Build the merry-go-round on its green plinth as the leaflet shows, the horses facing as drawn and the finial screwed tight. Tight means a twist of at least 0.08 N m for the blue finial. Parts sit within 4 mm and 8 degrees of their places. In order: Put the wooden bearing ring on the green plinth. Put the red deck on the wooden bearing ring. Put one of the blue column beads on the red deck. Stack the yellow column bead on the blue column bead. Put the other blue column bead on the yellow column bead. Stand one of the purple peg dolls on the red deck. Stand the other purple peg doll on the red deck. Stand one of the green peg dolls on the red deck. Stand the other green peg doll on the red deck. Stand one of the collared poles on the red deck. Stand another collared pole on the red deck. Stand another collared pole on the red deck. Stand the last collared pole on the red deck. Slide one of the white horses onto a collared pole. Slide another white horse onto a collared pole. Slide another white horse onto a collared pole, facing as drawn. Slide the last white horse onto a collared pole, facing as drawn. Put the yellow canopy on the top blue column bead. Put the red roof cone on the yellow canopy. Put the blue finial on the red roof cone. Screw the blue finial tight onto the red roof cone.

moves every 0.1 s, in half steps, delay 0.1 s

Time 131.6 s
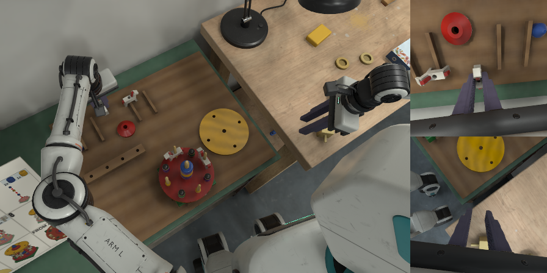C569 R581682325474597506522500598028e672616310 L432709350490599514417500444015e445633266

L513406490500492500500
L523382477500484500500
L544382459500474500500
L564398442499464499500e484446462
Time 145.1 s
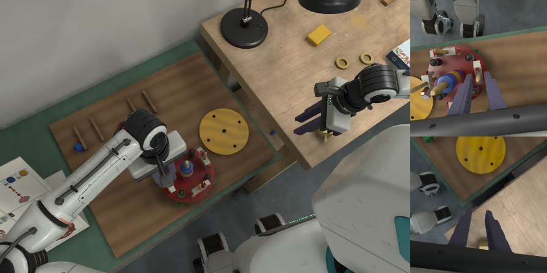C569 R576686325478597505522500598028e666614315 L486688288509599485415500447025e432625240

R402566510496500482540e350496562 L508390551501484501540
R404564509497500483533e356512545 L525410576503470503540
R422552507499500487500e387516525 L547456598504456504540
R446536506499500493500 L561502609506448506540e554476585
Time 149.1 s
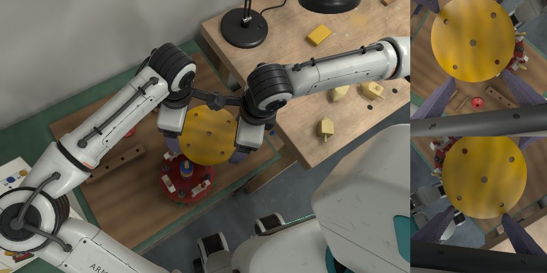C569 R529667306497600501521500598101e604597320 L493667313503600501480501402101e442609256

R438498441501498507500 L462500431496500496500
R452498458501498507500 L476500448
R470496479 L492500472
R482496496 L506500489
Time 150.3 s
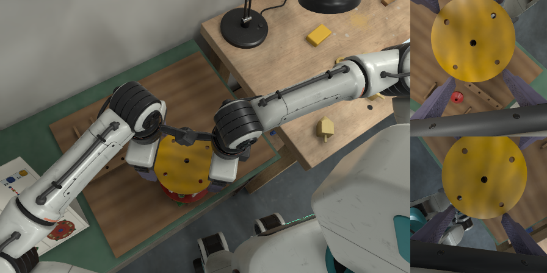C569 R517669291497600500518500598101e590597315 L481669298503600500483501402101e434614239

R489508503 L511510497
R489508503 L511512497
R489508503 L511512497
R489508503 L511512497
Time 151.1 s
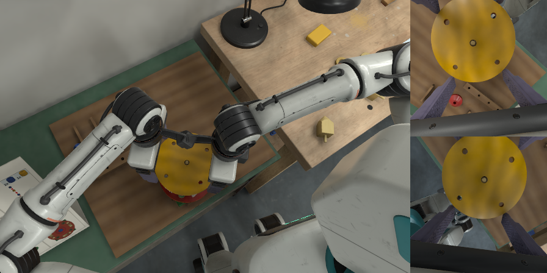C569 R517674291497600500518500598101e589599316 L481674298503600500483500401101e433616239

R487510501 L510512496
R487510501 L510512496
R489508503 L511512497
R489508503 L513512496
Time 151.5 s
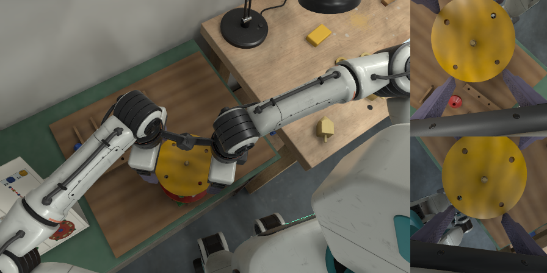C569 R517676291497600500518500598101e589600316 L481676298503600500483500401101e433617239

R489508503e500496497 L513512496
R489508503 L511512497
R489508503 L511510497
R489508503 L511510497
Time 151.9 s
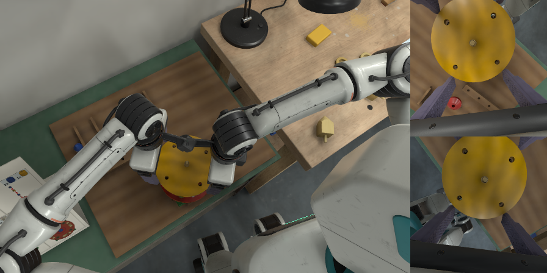C569 R517679291497600500518501598101e589600316 L481679298503600500483500401101e433618239

R487506501 L511508497
hold
hold
R489498503501498504509 L508504497499500496509
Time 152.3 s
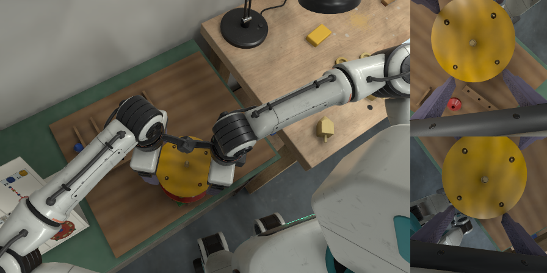C569 R517680291497600500518500598101e588601317 L481680298503600500483500401101e433619239

R492498503 L507504496
R496500501 L503502497
R504500499501500504500 L497502500
R510500499 L493500501
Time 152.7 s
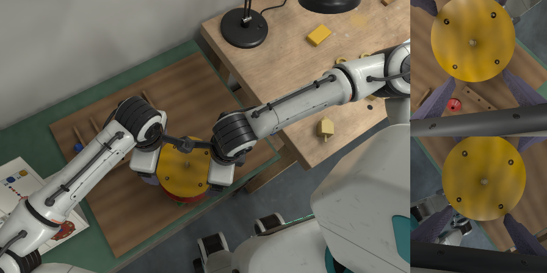C569 R516680292496600501517500598110e589601317 L481680298505600500483500401110e432619239

R511496500 L490496501
R521488507 L492478503e503488500
R538482518500500503500 L489464511499498499462e503480500
R572492538501500507500 L469486540499488496500
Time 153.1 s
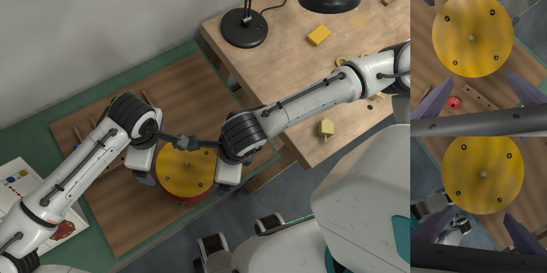C569 R520678293494600501517500598110e592600318 L479677299505600499483500401110e432618238

R602504557501500510500 L448520569499478493500
R617510564501500510500e651512527 L434544583499474493500
R620512564501500510500e658518511 L429552588501474493500
R619510562501500510500e663528496 L429552588504474493500
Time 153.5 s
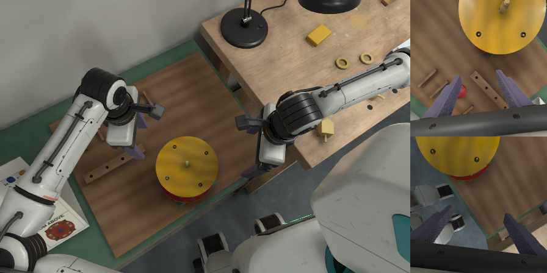C569 R543679305486599503518500598110e618600324 L467682313511599498499499400072e434619243

R620510564501500510500e661540477 L432556585503474494500
R620512564501500510500e658548458 L442568572501478496500
R617512561501500507500e644550443 L456576555503484497500
R593508548501500504500 L473570533504490499500
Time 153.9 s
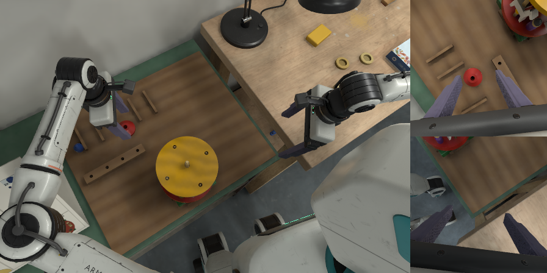C569 R569681318477597504517500598110e655609319 L454696330517599501516498401072e437625253

R565506534501500504500 L487556513
R534504520 L496532504
hold
R501500501
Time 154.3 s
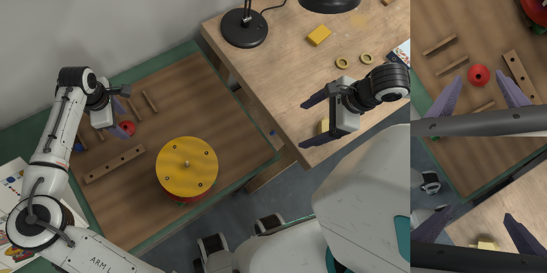C569 R581682325474596505517500598110e673617310 L452705333517598503519500402072e439630256

hold
L500502500
L500516500
L499530499
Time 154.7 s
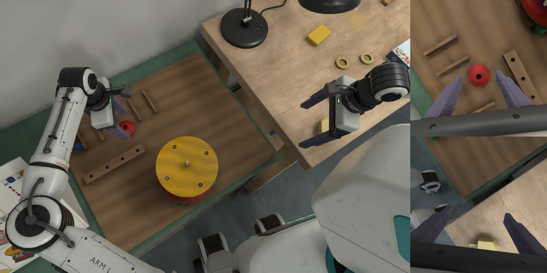C569 R581682325474597505517500598110e672616310 L452706333517598503519500402072e438630256

L499536499
L500534500
L500524500
L500510500500500500474
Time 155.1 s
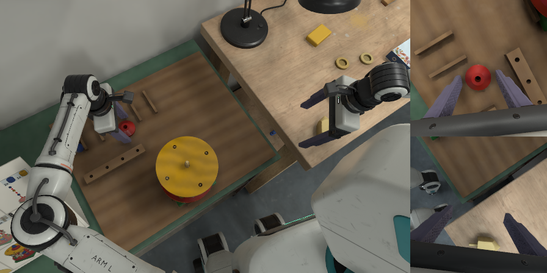C569 R581682325474597505517500598110e672616310 L451713333517598503519500402072e439633256

L500502500
hold
hold
hold
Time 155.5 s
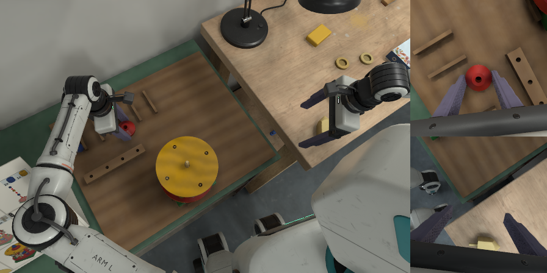C569 R581682325474597505517500598110e672616310 L451714333517598503519500402055e439634257

hold
L500496500
L500474500e497482497
L504442499e496470490
L518408487e492462483
L533388473e489452472
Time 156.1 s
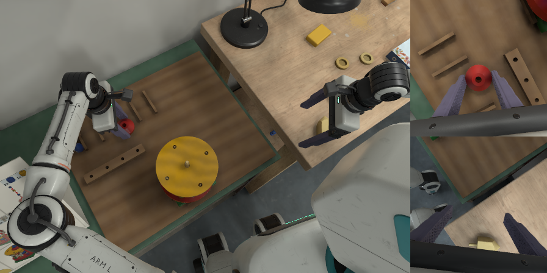C569 R581682325474597505517500598110e672616310 L452708333517598504519500402055e438631256

L551388458
L571402443
L585422432
L593436424
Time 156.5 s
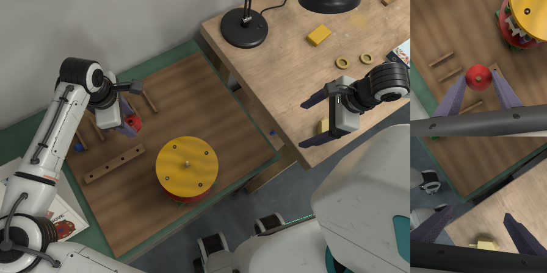C569 R581682325474597505517500598110e672616310 L463684324516599504519501402055e435621248

L599442421e494470469
L599442421
L599444421
L592452425
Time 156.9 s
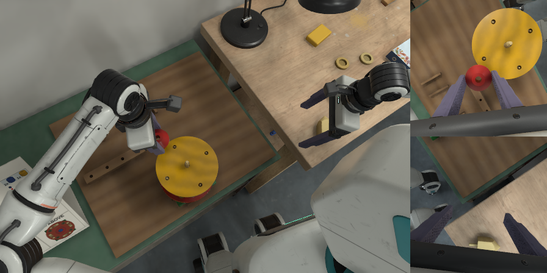C569 R581682325474597505517500598110e672616310 L483671307516599504519501402055e434615241

L566486445
L540518466
L518522484
hold
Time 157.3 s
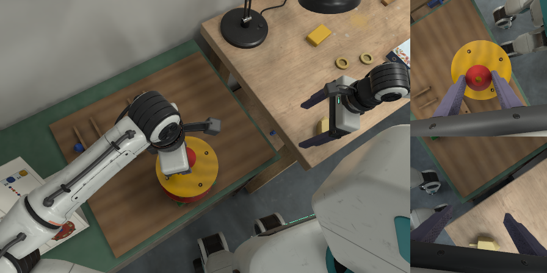C569 R581682325474597505517500598110e672616310 L498667295516599504519500402055e434613241

hold
hold
L501502501
L503504500
L503506500
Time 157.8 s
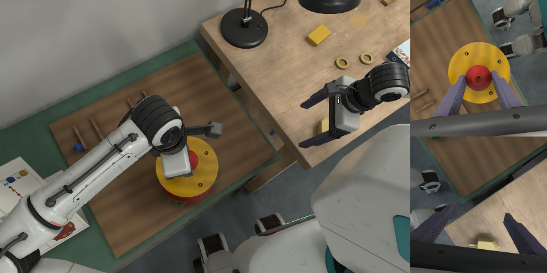C569 R581682325474597505517500598110e672616310 L499668295517598503519500402055e434613241

L501510501
L501512501
L500510500
L500510500
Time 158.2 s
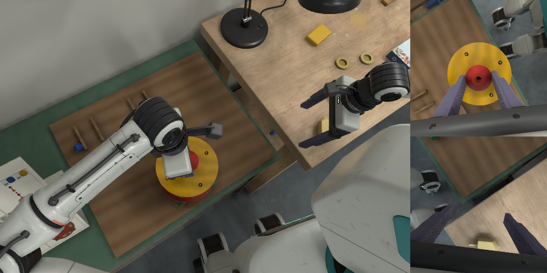C569 R581682325474597505517500598110e672616310 L499670295517598503519500402055e434614241

L500512500
L500512500
L500510500
L500506500
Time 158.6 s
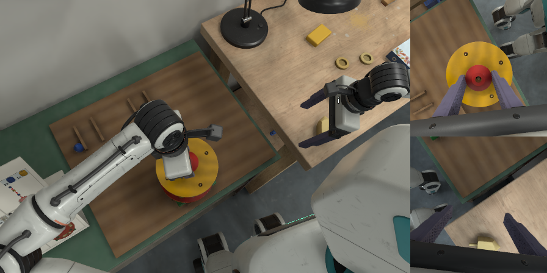C569 R581682325474597505517500598110e672616310 L499672295517598503519500402055e434615241

L500502500
hold
hold
L500510500
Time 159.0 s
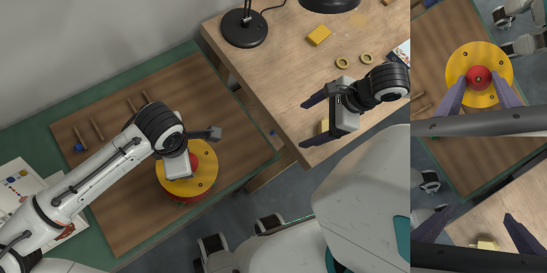C569 R581682325474597505517500598110e672616310 L499673295517598503519500402055e434616241

L500518500e500502500
L500520500e500502500
L500514500500500500510e500502500
L500508500
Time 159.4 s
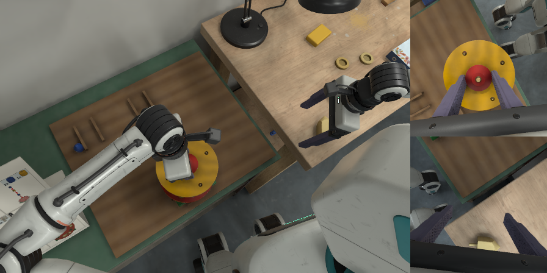C569 R581682325474597505517500598110e672616310 L499677295517598503519500402055e434616241

L501502501
hold
L500500500
hold
